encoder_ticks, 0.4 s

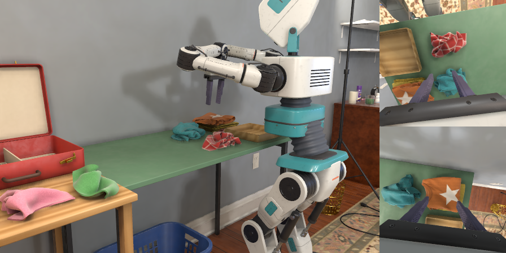R joints 104 6 -88 51 -87 97 45, 597 -54 216, 11 -1 -99, 1 -100 1, 90. L joints 109 43 -87 117 -79 95 -105, 408 154 202, 14 0 -99, -1 100 0, 60. Torso joints 313. Base. Camera -746 1353 421, 73 -66 -20, -67 -74 0
3228,2111,1050,2628,1063,3153,2562,90,3283,2535,1053,3378,1151,3128,856,60,313,0,0,2048

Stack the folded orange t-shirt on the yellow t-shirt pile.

3196,2176,1034,2668,1031,3097,2532,64,3283,2535,1053,3378,1151,3128,856,60,313,0,0,2048
